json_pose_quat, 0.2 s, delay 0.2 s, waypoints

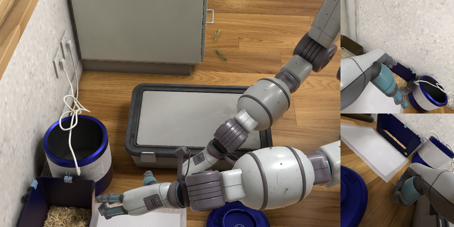R 701 -316 44, 1 0 -100, 87 -49 1, 10, tips 21 38 153, 30 66 155, 6 72 155. L 992 -276 359, -12 -78 -62, -99 11 5, 119, tips 21 14 152, 30 -130 154, 6 -130 154. Camera 1369 351 1396, -45 -53 -72, -76 65 -1
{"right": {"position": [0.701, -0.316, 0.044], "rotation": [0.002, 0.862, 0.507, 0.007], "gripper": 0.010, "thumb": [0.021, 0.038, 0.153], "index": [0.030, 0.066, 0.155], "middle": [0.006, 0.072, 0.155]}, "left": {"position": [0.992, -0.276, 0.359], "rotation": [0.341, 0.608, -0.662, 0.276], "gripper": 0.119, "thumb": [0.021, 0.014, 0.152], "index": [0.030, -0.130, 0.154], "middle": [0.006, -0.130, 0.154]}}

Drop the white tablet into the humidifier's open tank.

{"right": {"position": [0.711, -0.337, 0.113], "rotation": [0.000, 0.862, 0.507, 0.001], "gripper": 0.000, "thumb": [0.022, 0.053, 0.149], "index": [0.030, 0.057, 0.152], "middle": [0.006, 0.066, 0.152]}, "left": {"rotation": [0.339, 0.609, -0.662, 0.276], "thumb": [0.021, 0.013, 0.152]}}
